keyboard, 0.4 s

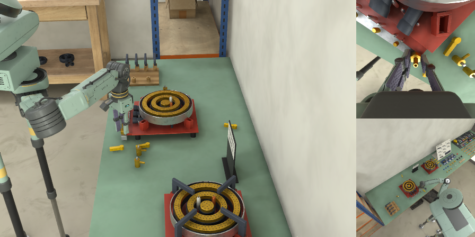R -227 953 1366, 0 100 0, 65 0 -76, 24. Base. Camera 1005, -1 56 83, 100 1 0

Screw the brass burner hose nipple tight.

> e6 x24
